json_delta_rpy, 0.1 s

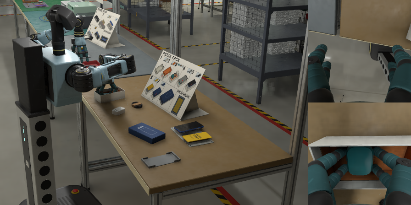R 376 131 24, 0 1 -100, 100 1 0, 44, tips 19 -30 131, 19 30 131, -19 30 131, -19 -30 131. L 330 387 197, 0 0 -100, 0 -100 0, 112, tips 19 66 131, 19 -66 131, -19 -66 131, -19 66 131. Base. Camera -715 -2029 962, 51 77 -38, 84 -55 1

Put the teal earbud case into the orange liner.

{"right": {"grip": 0.43, "thumb": {"thumb_x": 0.0, "thumb_y": -2.7, "thumb_z": 0.0}, "index": {"index_x": 0.0, "index_y": 2.0, "index_z": 0.0}, "middle": {"middle_x": 0.0, "middle_y": 2.0, "middle_z": 0.0}, "ring": {"ring_x": 0.0, "ring_y": -2.7, "ring_z": 0.0}}}
